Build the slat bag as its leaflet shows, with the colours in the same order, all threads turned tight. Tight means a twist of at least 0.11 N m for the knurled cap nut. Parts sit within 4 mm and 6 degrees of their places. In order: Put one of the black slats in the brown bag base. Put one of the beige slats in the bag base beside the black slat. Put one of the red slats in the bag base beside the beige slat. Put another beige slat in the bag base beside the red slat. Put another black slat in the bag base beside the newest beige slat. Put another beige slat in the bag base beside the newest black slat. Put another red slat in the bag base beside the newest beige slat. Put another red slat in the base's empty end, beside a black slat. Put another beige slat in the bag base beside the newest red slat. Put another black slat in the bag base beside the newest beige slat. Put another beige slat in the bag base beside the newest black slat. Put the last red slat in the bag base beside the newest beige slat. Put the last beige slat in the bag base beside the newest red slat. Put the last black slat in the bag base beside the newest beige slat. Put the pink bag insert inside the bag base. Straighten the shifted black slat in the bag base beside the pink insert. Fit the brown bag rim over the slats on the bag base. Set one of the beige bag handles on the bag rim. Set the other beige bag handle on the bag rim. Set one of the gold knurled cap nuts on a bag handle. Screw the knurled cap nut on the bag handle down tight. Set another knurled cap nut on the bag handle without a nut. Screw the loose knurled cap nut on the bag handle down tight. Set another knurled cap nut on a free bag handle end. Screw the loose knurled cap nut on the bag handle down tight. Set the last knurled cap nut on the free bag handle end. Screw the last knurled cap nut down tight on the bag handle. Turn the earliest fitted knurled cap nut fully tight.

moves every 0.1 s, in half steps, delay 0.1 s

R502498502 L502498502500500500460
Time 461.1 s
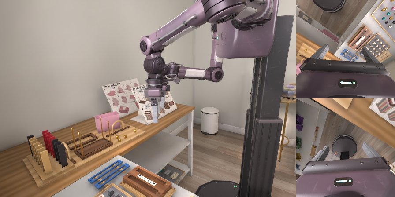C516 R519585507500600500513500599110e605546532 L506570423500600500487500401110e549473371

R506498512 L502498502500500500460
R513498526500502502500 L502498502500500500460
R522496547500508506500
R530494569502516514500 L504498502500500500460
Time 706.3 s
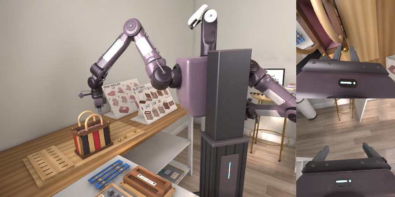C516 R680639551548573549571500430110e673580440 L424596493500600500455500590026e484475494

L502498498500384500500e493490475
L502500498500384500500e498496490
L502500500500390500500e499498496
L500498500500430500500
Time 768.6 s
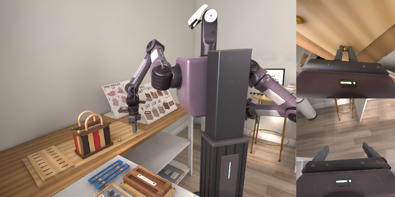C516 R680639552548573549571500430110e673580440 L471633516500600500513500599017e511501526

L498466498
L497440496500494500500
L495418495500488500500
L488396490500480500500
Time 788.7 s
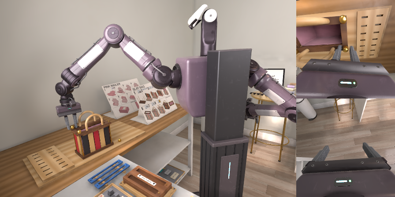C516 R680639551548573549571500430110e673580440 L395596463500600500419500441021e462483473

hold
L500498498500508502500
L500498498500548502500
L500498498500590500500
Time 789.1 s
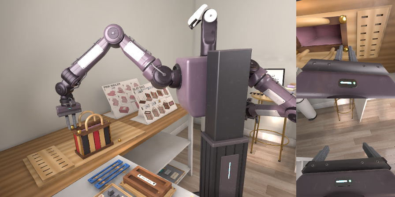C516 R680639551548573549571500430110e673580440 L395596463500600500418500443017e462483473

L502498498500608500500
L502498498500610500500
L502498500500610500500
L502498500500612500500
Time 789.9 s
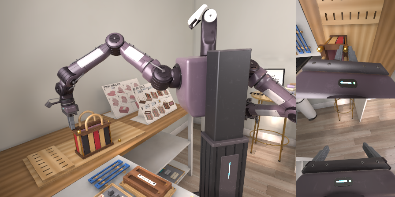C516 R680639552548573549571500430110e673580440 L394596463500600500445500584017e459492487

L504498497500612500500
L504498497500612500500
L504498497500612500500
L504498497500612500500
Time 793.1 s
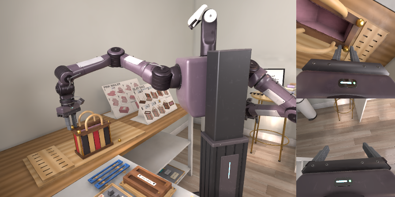C516 R680639551548573549571500430110e673580440 L394596463500600500467500406026e457508498

L504498499500388500500
L504498497500388500500e507466480
L502498500500390500500
L502498500500390500500
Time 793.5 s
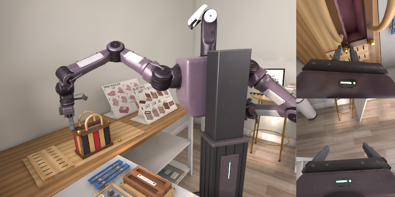C516 R680639551548573549571500430110e673580440 L394596463500600500539500408026e458501494

L502498498500388500500
L502498498500388502500e509466472
L502498498500388502500
L502496500500388500500
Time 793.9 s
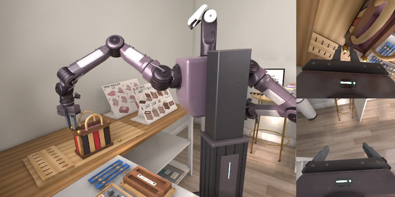C516 R680639552548573549571500430110e673580440 L394596463500600500598500478026e459494489

L502496500500388500500
L502498498500388500500
L502498498500390500500e508474464
L502498500500390500500
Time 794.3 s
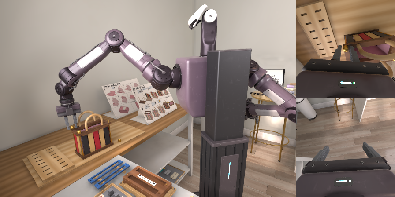C516 R680639551548573549571500430110e673580440 L394596463500600500581500559026e460488482

L504498499500388500500
L502498500498388500500e505490481
L502498498498390500500e501496496
L502498498500390500500e501500504
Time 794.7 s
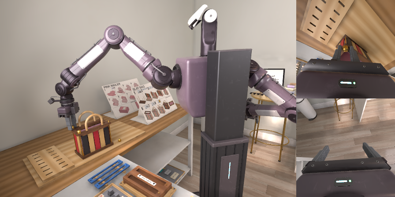C516 R680639551548573549571500430110e673580440 L394596463501600500510500600026e462484475

L502498498500388500500e501502504
L502498498500388500500e500500502
L502496498500388502500e502498502
L504498499500388500500e500500502
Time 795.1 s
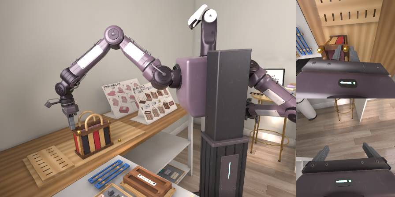C516 R680639551548573549571500430110e673580440 L394596463500600500432500574026e461484475

L504498499500388500500e500500500
L502498500500388500500e500498498
L502498498500390500500e499500496
L502498498500390500500e501498494
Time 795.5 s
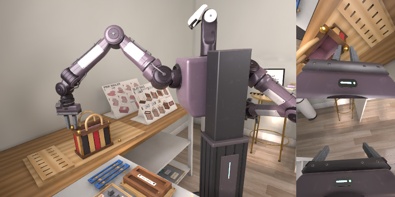C516 R680639551548573549571500430110e673580440 L394596463500600500400500498026e462484475

L502498498500396500500
L502498500500434500500
L502498500500476500500
hold
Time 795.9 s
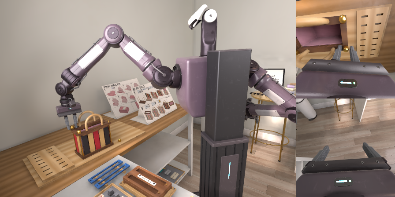C516 R680639551548573549571500430110e673580440 L394596463500600500419500442026e462483472

hold
L502498498500502500486
hold
hold
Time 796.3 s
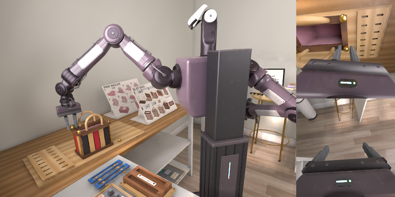C516 R680639552548573549571500430110e673580440 L394596463500600500419500442026e462483472

hold
hold
hold
L504498497500508500494
L504498497500546500500
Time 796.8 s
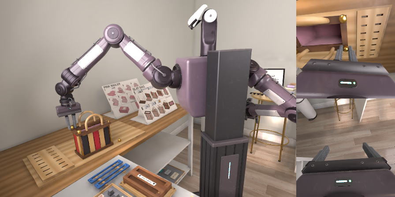C516 R680639551548573549571500430110e673580440 L394596463500600500418500442017e462483472

L504498497500588500500
L504498497500608500500
L504498497500610500500
L502498498500610500500
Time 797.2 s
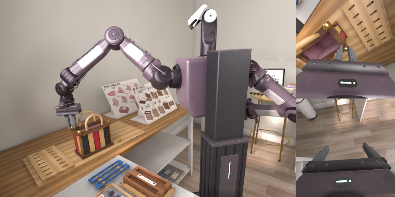C516 R680639552548573549571500430110e673580440 L394596463500600500400500504017e461485477

L502498500500610500500
L502498498500610500500
L502498498500610500500
L502498498500610500500
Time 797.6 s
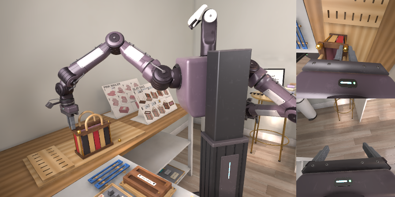C516 R680639551548573549571500430110e673580440 L394596463500600500436500576017e460490485

L502498498500610500500
L502498498500610502500
L502498500500610502500
L502498500500610500500
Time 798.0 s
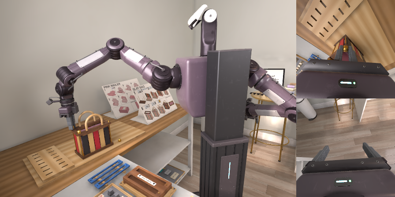C516 R680639551548573549571500430110e673580440 L394596463500600500503500600017e458497491

L502498500500610500500
L502498498500610500500
L504500497500612500500e497514507
L504500497500612500500e500500500
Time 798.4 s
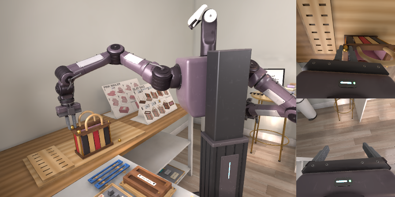C516 R680639552548573549571500430110e673580440 L394596463500600500582500557018e457504496

L504498497500610500500e500502502
L502498500500610500500e500500500
L504498499500612500500e500496498
L504498499500612500500e500502502
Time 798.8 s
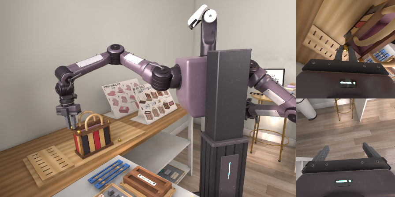C516 R680639551548573549571500430110e673580440 L394596463500600500599500488018e457504496

L504498497500610500500e500502500
L504498497500610500500e498504500
L504498497500604500490e500500500
L504498497500566500500
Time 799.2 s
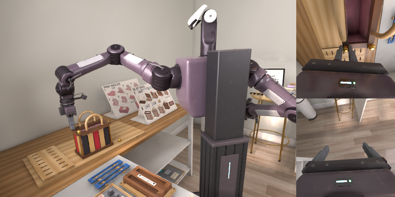C516 R680639551548573549571500430110e673580440 L394596463500600500549500413018e457505497

L504498497500528500500
L501498496500536500500e498502500
L501498496500564500500e500498498
L502498498500578500500
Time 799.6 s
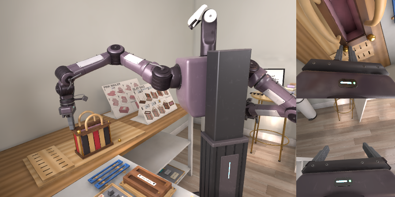C516 R680639551548573549571500430110e673580440 L394596463500600500515500401017e457505497

L504498497500580500500
L502498498498580500500e498518511
L502498498498574500500e500500502
L502498498500548500500
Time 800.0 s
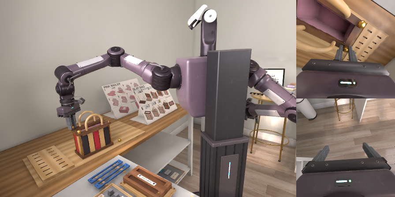C516 R680639552548573549571500430110e673580440 L394596463500600500458500409017e457507498

hold
hold
hold
hold
L502498498500500502510
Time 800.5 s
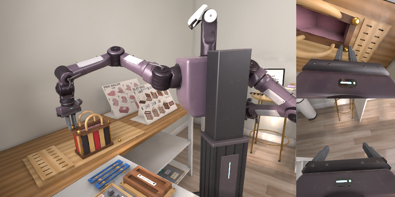C516 R680639551548573549571500430110e673580440 L395596463500600500445500416017e457507497

L502498498500500502509
hold
hold
hold
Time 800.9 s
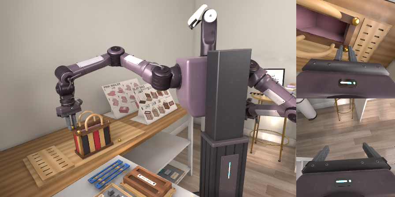C516 R680639552548573549571500430110e673580440 L394596463500600500445500416018e457507498

hold
L502490500
L502474500
L502450500500500500504e511470492
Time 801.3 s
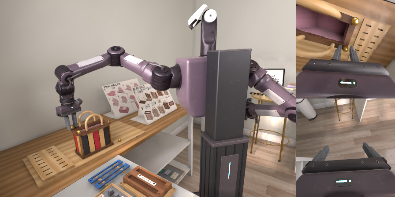C516 R680639551548573549571500430110e673580440 L394595463500600500445500416026e457507498

L504426499e519444480
L511416502500494500500e528440485
L526422509502482502500e542438496
L546440520503468504500e560440515
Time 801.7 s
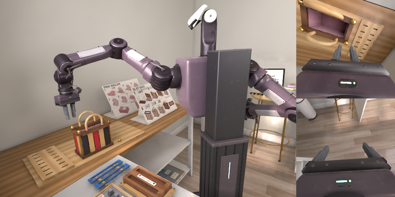C516 R680639551548573549571500430110e673580440 L396580463499600500448500414029e461497495

L569456532501454506500e577452541
L585472539501446506500e590470558
L591486542501442508500e597482561
L593500542501442508500e600492558
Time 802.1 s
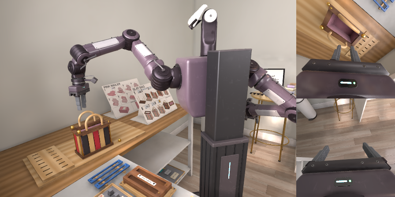C516 R680639552548573549571500430110e673580440 L411571471494600500482499402030e477487503

L593512540501442506500e602502554
L589526538499442506500e601512548
L582540536499442506500
L575554531497442507500
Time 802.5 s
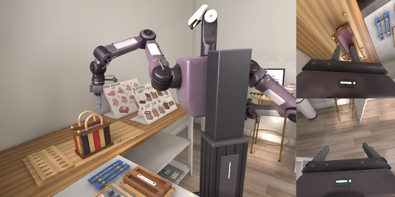C516 R680639551548573549571500430110e673580440 L431575480489599497526500403030e500487515

L564570525497440507500
L553582521497440507500
L541588515497442505500e527542525
L532594510495442505500e508542523
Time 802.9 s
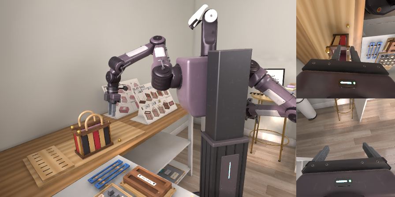C516 R680639552548573549571500430110e673580440 L444592486487598488565500424030e515495523

L523598506495442505500
L515596503494444503500
L510590500494450503500
L506574499496464503500
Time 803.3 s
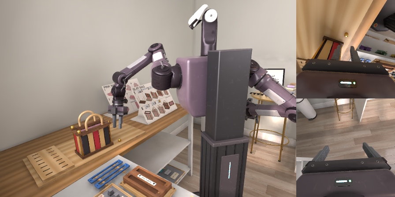C516 R680639552548573549571500430110e673580440 L449613487491597479591499458030e514505529

L504552499500482502500
L502530498
L500514498
L500506500500500500500
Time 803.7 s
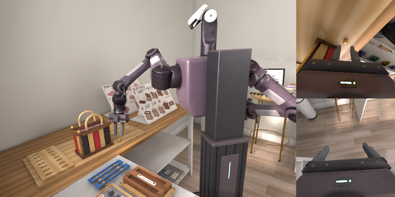C516 R680639551548573549571500430110e673580440 L450623487493597477595500470030e509513531

hold
hold
hold
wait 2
L497500496
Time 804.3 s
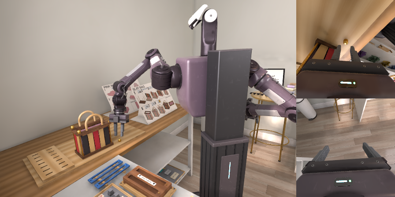C516 R680639552548573549571500430110e673580440 L450624487493597477595500470030e509514531

hold
hold
hold
L500510498e494500499
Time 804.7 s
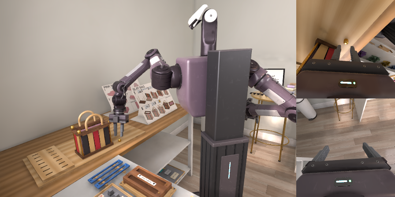C516 R680639552548573549571500430110e673580440 L449624487493597477595500470030e509514531

L500522498
L498530498
L500532498
L500526498
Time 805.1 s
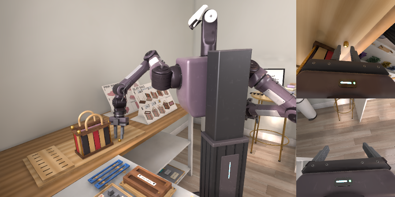C516 R680639552548573549571500430110e673580440 L449629487493597477595500470030e507516531

L500518498
hold
hold
L500498498500500500470
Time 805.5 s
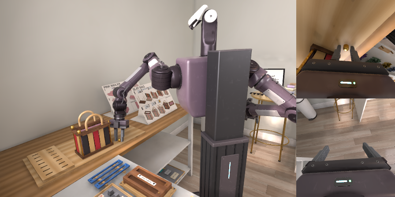C516 R680639552548573549571500430110e673580440 L449632487493597477595500470030e505519532

hold
hold
hold
hold
L500500498
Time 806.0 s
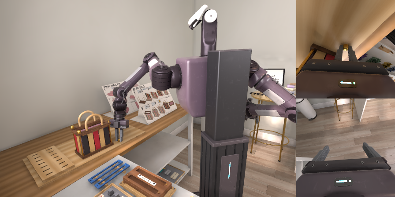C516 R680639552548573549571500430110e673580440 L449632487493597476595500470017e505519532

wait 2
L500488498
L500472498
L500452500
L502432498
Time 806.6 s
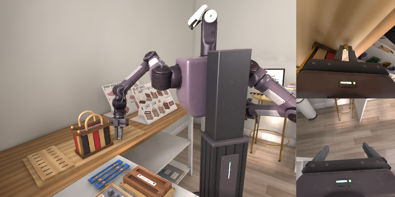C516 R680639552548573549571500430110e673580440 L449628487493597476595500470017e506517532

L502412498500494500500e529438482
L499398496500488500500e528428474
L497392493500478498500
L494394489500468498500
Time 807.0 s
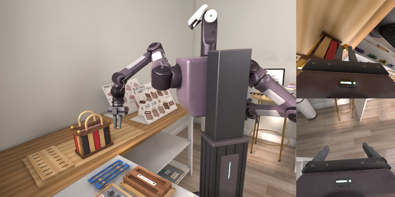C516 R680639551548573549571500430110e673580440 L449608487494597476597500476017e512504528

L488412482500468500500
L481436475500474500500
L471464465500478498500
L466486460500480498500
